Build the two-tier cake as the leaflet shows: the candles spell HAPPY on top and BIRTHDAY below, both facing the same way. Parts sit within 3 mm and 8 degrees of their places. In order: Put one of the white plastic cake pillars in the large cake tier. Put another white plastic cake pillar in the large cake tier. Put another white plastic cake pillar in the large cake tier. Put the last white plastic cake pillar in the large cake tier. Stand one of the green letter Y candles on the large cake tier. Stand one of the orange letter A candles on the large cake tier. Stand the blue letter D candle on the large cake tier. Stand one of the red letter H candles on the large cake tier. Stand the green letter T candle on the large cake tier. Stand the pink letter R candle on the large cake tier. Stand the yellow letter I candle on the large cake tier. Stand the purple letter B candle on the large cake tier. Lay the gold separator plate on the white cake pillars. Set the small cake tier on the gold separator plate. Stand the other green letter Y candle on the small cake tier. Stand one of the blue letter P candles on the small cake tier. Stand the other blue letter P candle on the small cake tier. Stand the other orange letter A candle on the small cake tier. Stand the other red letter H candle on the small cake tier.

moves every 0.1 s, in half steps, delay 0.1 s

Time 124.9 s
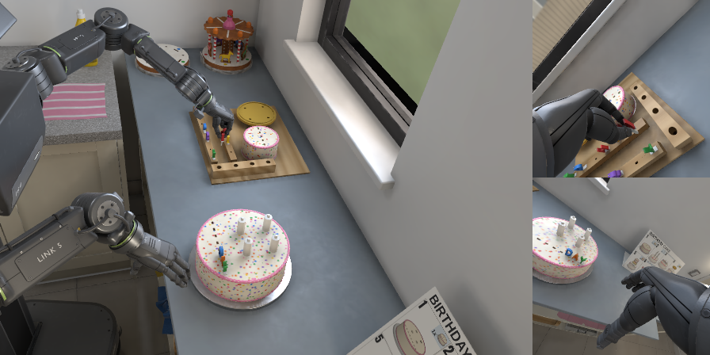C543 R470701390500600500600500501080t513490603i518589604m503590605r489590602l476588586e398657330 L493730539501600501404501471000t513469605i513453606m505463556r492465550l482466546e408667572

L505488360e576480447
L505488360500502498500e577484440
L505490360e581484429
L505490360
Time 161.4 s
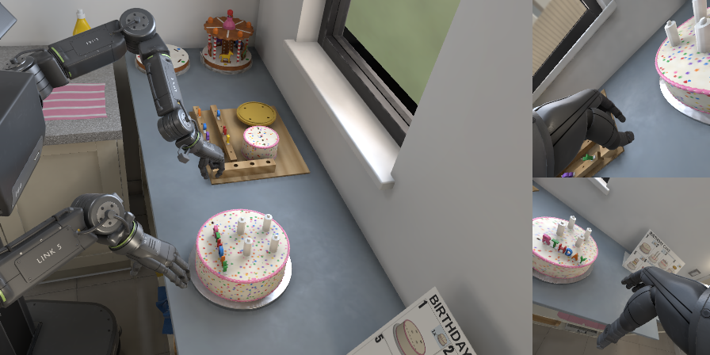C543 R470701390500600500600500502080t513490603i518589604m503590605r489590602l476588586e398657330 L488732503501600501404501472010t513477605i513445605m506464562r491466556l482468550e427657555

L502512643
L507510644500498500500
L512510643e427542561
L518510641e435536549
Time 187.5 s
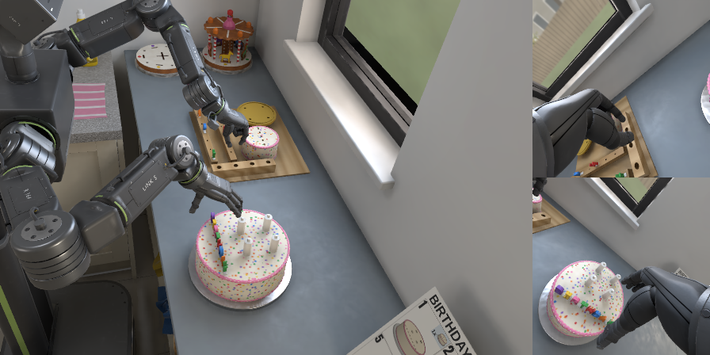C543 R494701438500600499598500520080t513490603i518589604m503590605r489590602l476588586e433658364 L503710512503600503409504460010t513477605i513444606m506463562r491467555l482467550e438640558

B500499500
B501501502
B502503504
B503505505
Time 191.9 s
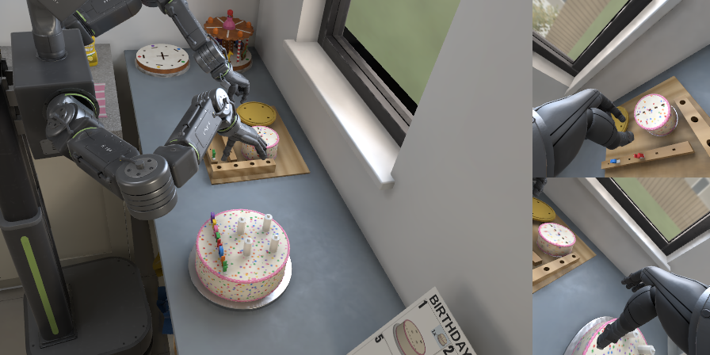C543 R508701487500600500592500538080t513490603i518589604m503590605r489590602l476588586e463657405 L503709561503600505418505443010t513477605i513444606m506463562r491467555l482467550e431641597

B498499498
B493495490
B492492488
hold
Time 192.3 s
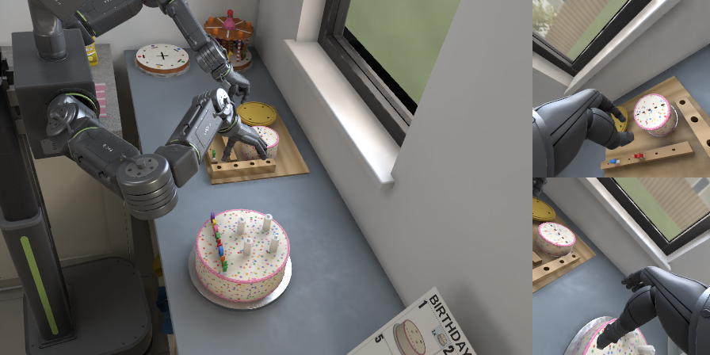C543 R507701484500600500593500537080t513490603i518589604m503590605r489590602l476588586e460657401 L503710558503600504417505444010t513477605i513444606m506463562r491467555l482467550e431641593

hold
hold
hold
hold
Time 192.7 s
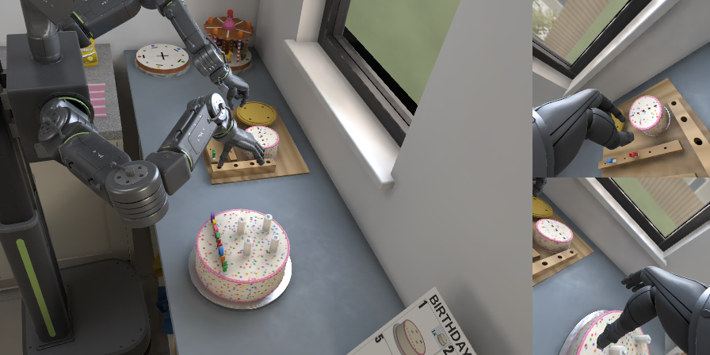C543 R507701482500600500593500536080t513490603i518589604m503590605r489590602l476588586e460657401 L503709556503600505417505445010t513477605i513444606m506463562r491467555l482467550e432641593

hold
hold
hold
hold
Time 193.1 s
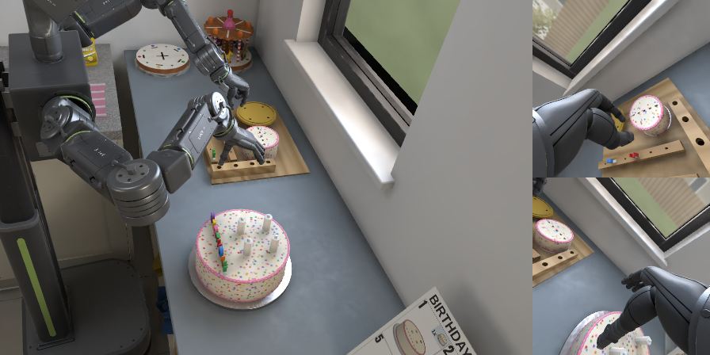C543 R506701481500600500593500536080t513490603i518589604m503590605r489590602l476588586e460657401 L502709555503600505417505445010t513477605i513444606m506463562r491467555l482467550e432641593

hold
hold
hold
hold
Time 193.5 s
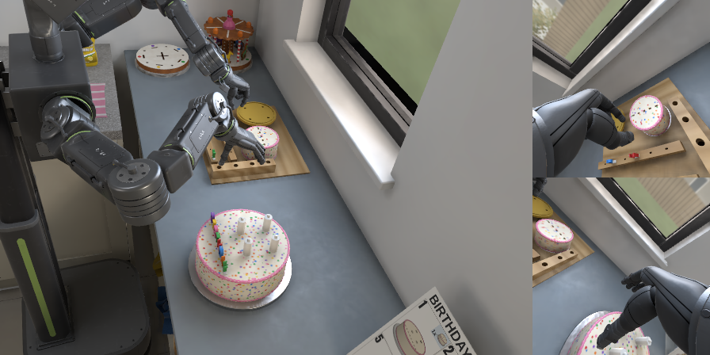C543 R506701482500600500593500536080t513490603i518589604m503590605r489590602l476588586e460657401 L503709556503600505417505445010t513477605i513444606m506463562r491467555l482467550e432641593

hold
hold
B499499499
B498497497
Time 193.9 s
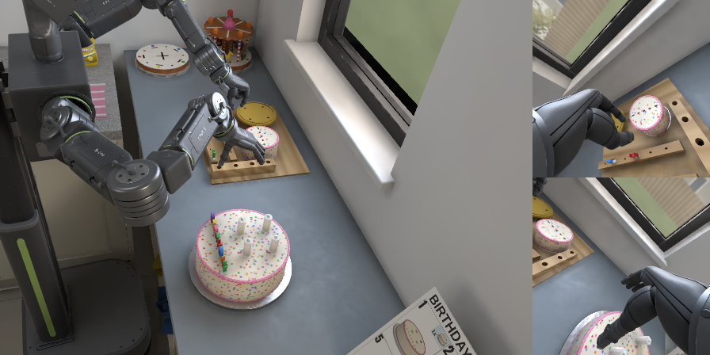C543 R506701481500600500593500536080t513490603i518589604m503590605r489590602l476588586e460657400 L503709555503600505417505445010t513477605i513444606m506463562r491467555l482467550e432641593

B497496495
B497496495
B500500501
R497504503 L497506503
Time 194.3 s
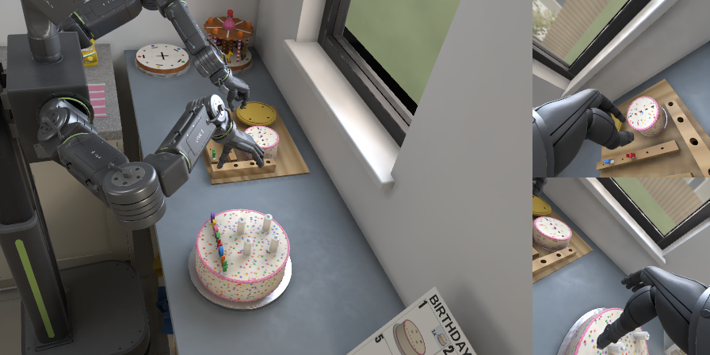C543 R505701478500600500594500535080t513490603i518589604m503590605r489590602l476588586e458657398 L503709552503600505416505446010t513477605i513444606m506463562r491467555l482467550e432641591

R498516509e503516503 L498520509e502520500
R499534506e500534500 L497536507e502536498
R497550497e500552500 L497548497e502552498
R497562495e502560502 L497560495e504562499
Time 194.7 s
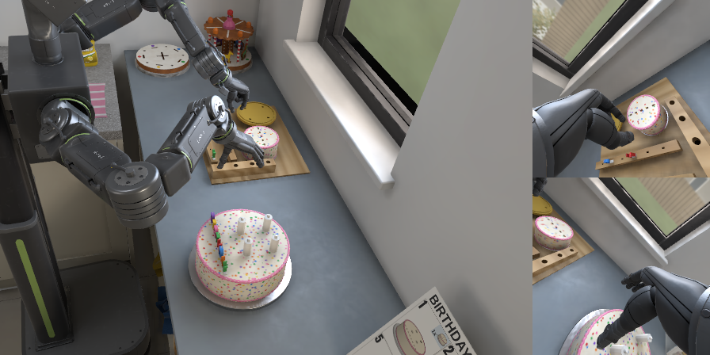C543 R506705480500600500593500536080t513490603i518589604m503590605r489590602l476588586e459662399 L503713554503600504416505445010t513477605i513444606m506463562r491467555l482467550e432645591

R496562499e502558502 L498560498e504562499
R498560502e502556502 L498562502e504562499
R497554505e502554502 L497558505e502558500
R497552503e502554502 L497554503e502556500
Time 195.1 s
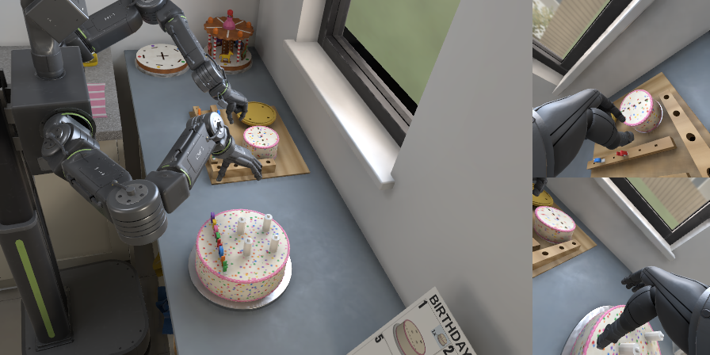C543 R506715479500600500593500536080t513490603i518589604m503590605r489590602l476588586e459671399 L503723553503600505416505445010t513477605i513444606m506463562r491467555l482467550e432655591

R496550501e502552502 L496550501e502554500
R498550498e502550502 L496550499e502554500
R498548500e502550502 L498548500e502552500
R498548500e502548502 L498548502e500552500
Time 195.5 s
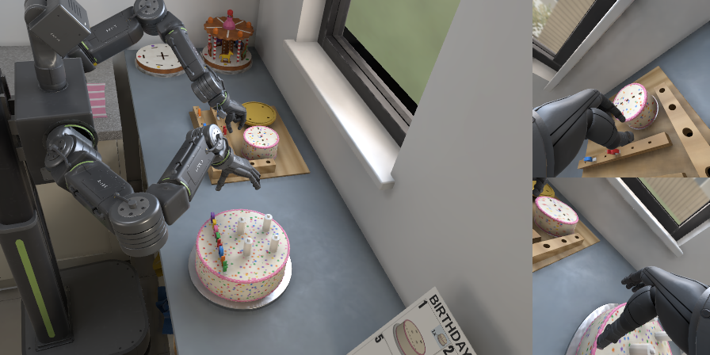C543 R506724479500600500593500536080t513490603i518589604m503590605r489590602l476588586e459680399 L503732553503600505416505445010t513477605i513444606m506463562r491467555l482467550e432664591

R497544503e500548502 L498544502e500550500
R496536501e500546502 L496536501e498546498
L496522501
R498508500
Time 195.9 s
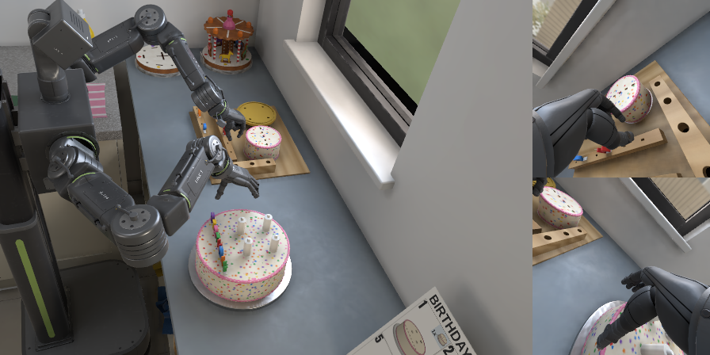C543 R506731480500600500593500536080t513490603i518589604m503590605r489590602l476588586e459687399 L503739553503600505416505445010t513477605i513444606m506463562r491467555l482467550e432671591

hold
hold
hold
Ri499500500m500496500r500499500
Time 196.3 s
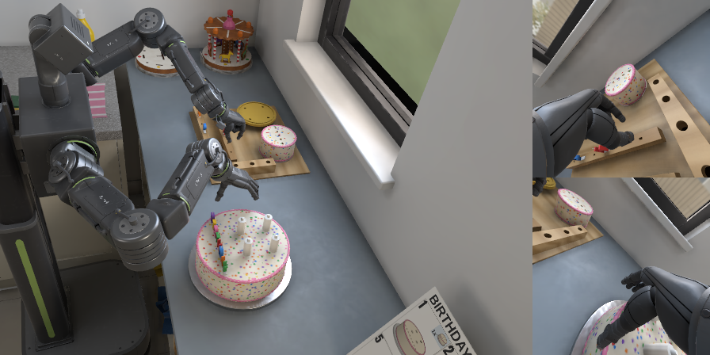C543 R506732479500600500593500536080t513490603i518589604m503590605r489590602l476588586e459688399 L503740554503600505416505445010t513477605i513444606m506463562r491467555l482467550e432672591

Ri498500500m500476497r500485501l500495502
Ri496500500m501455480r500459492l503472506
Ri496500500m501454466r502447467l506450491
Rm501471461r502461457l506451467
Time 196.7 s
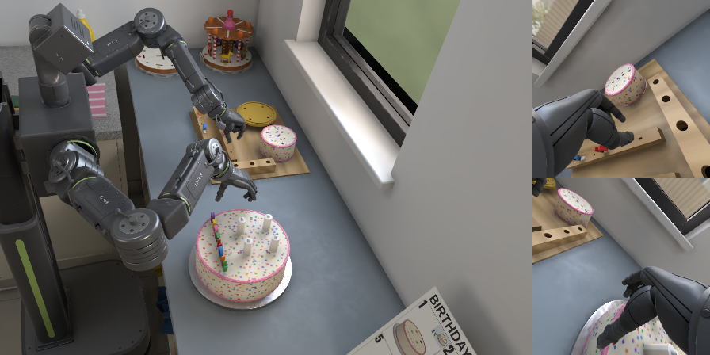C543 R506732479500600500593500536066t513490603i514589604m504547588r490550594l480561591e459688399 L503740553503600505416505445010t513477605i513444606m506463562r491467555l482467550e432672591

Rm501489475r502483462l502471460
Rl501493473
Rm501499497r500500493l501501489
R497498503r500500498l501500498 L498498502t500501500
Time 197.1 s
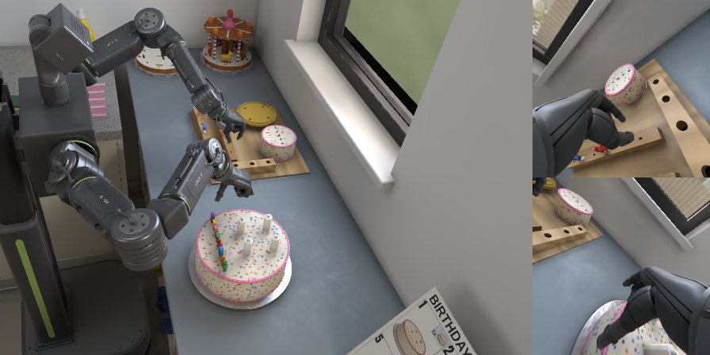C543 R506732479500600500593500536060t513489603i513588604m505536564r492534557l482532552e459688399 L503740553503600505416505445010t513477605i513444606m506463562r491467555l482467550e432672591

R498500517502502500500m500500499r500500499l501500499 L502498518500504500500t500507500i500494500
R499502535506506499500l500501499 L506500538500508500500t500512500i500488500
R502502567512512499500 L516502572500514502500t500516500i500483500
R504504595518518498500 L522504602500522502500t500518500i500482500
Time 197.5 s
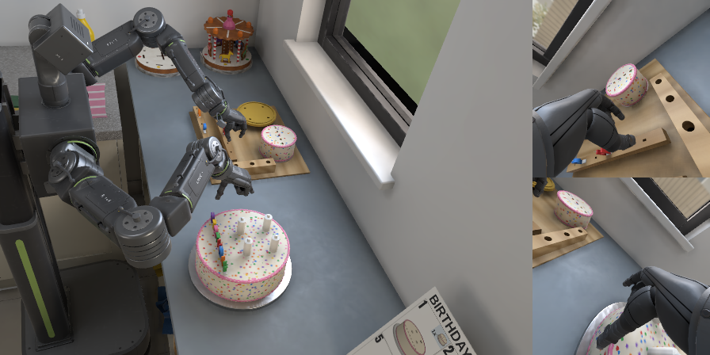C543 R506732484500600503594499533060t513489603i513588604m505536563r492534556l482533551e462686402 L504740558502600505414505449026t513487605i513434606m506463562r491467555l482467550e430673595

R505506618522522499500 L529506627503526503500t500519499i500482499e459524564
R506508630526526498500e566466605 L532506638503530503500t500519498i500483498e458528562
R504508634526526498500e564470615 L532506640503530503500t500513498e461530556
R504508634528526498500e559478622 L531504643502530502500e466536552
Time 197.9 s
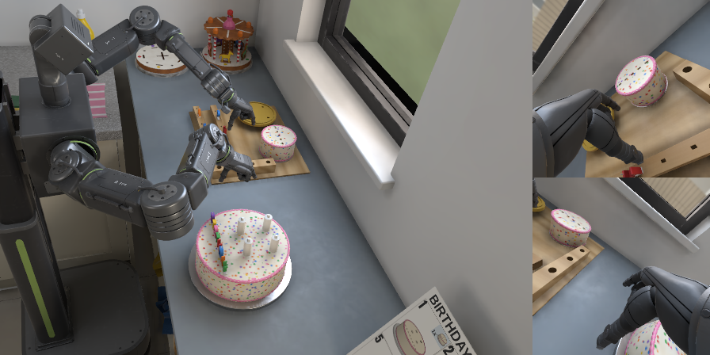C543 R508734505502599516598495519060t513489603i513588604m505536563r492534556l482533550e472680418 L510741580500600505407502463059t513509604i512412604m506463562r491467555l482467550e424677605

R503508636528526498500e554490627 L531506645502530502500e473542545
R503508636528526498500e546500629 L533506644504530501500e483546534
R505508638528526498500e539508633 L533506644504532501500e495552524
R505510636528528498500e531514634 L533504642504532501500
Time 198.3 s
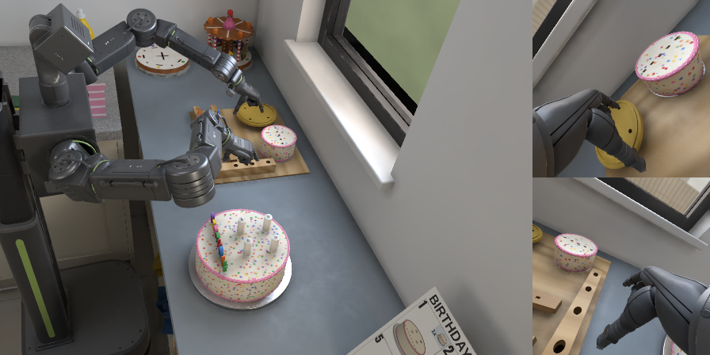C543 R509735528506595530600493504060t513489603i513588604m505536563r492534556l482533550e481679439 L515742603500600506402501479061t513511603i512411604m506463562r491467555l482467550e420684612

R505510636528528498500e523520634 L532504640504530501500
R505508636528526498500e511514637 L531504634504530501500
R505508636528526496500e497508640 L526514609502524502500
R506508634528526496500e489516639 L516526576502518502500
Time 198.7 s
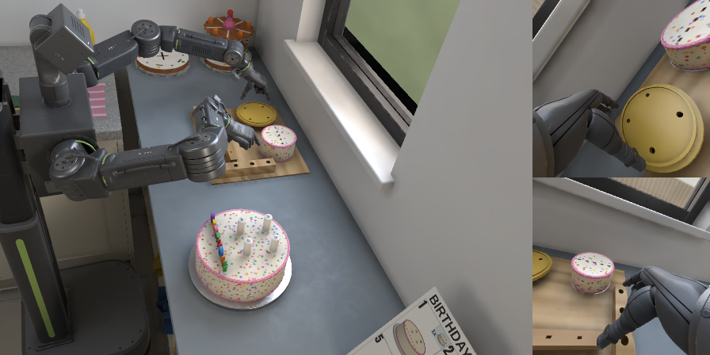C543 R511737551512590542599493487060t513489603i513588604m505536563r492534556l482533550e483681461 L521743626499600508400500496061t513511603i512411604m506463562r491467555l482467550e424694611

R506508634526528496500e482528635 L506526540
R506508634528528498500e476542634 L501520514
R504506634528526498500e469558631
R504508634528526496500e462584627
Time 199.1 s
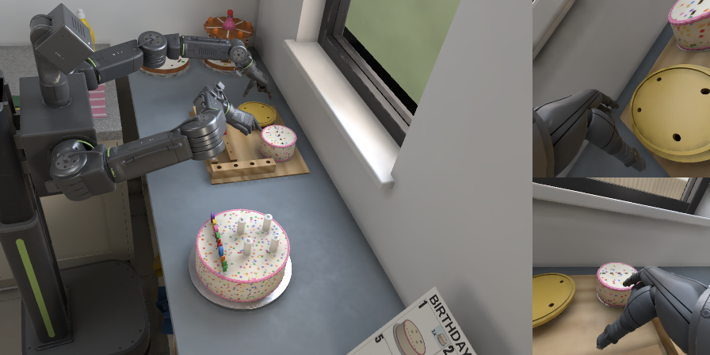C543 R512738574520583553596495471060t513489603i513588604m505536563r492534556l482533550e480686484 L522747631499600508400499500061t513511603i512411604m506463562r491467555l482467550e428699608

R505514628526526496500e453606623
R507524617524526497500e438612622
R506538585518520498500e442600592 Le509502494
R502548549512512499500
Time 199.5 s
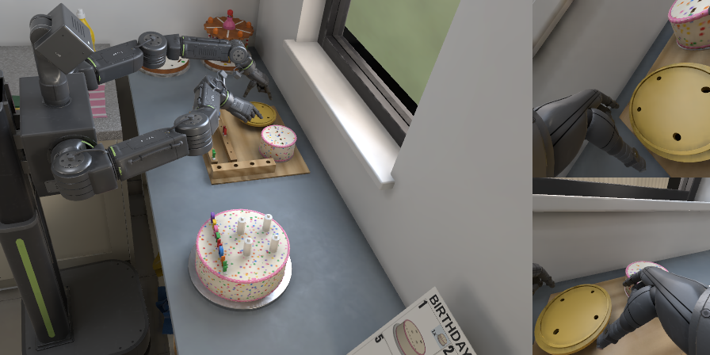C543 R513741595528575560591499458060t513489603i513588604m505536563r492534556l482533550e471702503 L522748631499600509400499500061t513511603i512411604m506463562r491467555l482467550e428699608

R502542518508506498500
R503528503 L497496495
hold
hold
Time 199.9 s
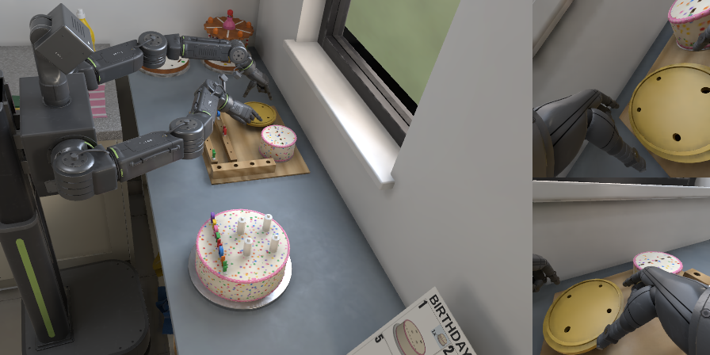C543 R514747598530573561590500456060t513489603i513588604m505536563r492534556l482533550e468708506 L523747631499600509400499500061t513511603i512411604m506463562r491467555l482467550e428699608

hold
hold
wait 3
R499498494 L497498495
R500498492 L498498490
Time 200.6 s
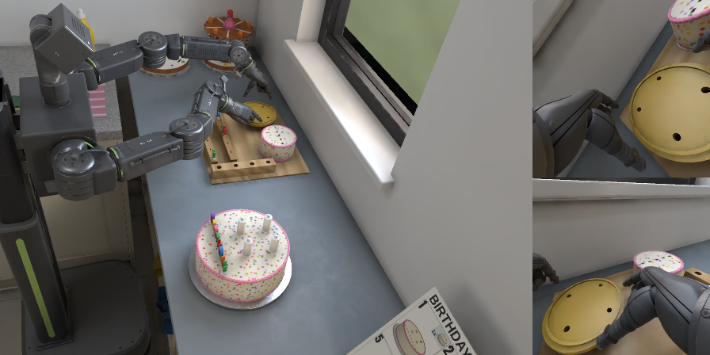C543 R514747598530573561590500456060t513489603i513588604m505536563r492534556l482533550e468708506 L522747631499600509400499500061t513511603i512411604m506463562r491467555l482467550e428699608

hold
hold
hold
R499498496
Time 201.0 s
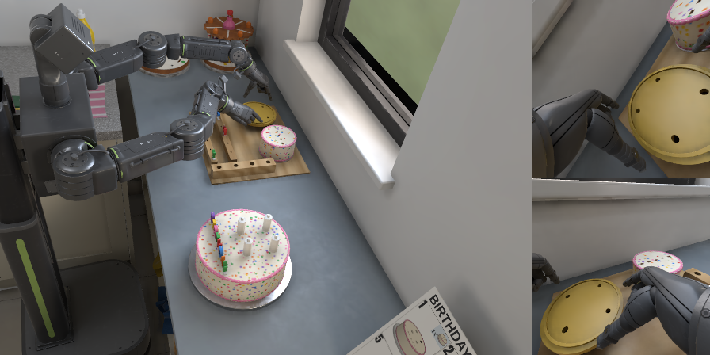C543 R514747597530573561590500456060t513489603i513588604m505536563r492534556l482533550e469708506 L523747631499600509400499500061t513511603i512411604m506463562r491467555l482467550e428698608

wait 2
R501500494500492500500 L495498497500504498500
R507502492498484500500e514512481 L493500497
R512506489498474500500e524520468 L491504496
R516508488500468500500e528522461 L489506494500500500500
R519516486500468500500 L488514492500492500500
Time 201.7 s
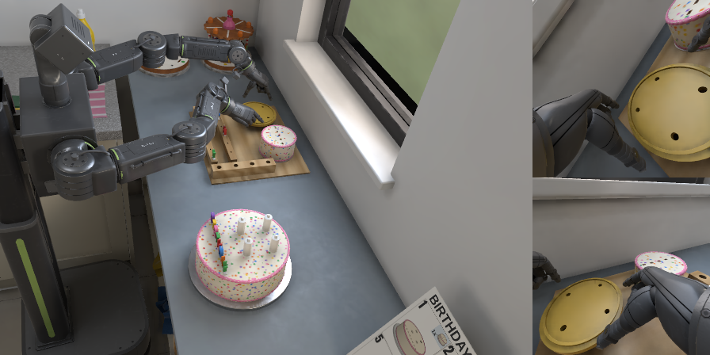C543 R515748596524574563594500465060t513489603i513588604m505536563r492534556l482533550e472710501 L522748631500600508400500502061t513511603i512411604m506463562r491467555l482467550e427699609

R520522488502472500500 L486520493500484500500
R514528491502480500500 L490526494
R507530494t500503501i500497501 L493528495502490500500t500493501i500502501
R502522498t500505501i500495501 L495522495t500491501i500505501
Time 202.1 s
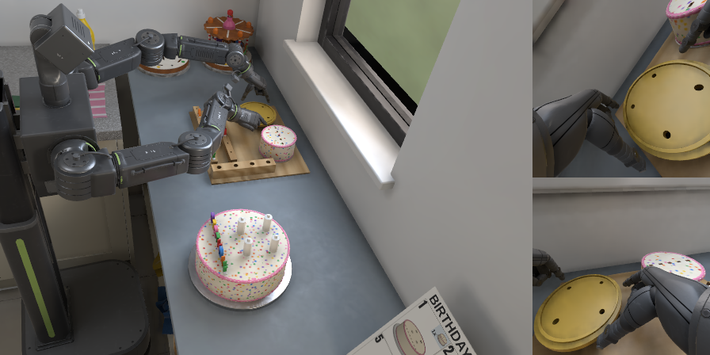C543 R518752595514573566598500479060t513489603i513588604m505536563r492534556l482533550e475713496 L521752630500600508400500495061t513511603i512411604m506463562r491467555l482467550e425699611

R500512500t500504501 L496512493500498500500t500491501
R498504502t500505501i500496500 L496502491t500494500i500504501
R498500502t500506500i500499499 L498498490t500494500i500507500
R498498502i500505499 Lt500499500
